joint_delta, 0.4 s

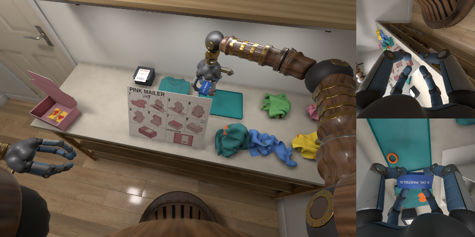R joints 34 78 -97 84 78 -82 -61, 753 -157 979, 0 0 -100, -38 93 0, 68, tips 0 -45 178, 43 -1 178, -2 43 178, -42 1 178. L joints 107 103 -130 120 142 -55 -71, 304 439 1035, 3 -74 -67, -72 45 -53, 39, tips 0 29 179, 29 0 179, 0 -29 179, -29 0 179. Torso joints 449. Base. Head 0 58. Camera 104 -1 1679, 53 0 -85, 0 -100 0

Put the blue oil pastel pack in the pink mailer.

R499500500499500500500485t500507498i490508496m508491496r510492496 L500499500498500499500501t500500500i501500500m500500500r500500500 B510545499
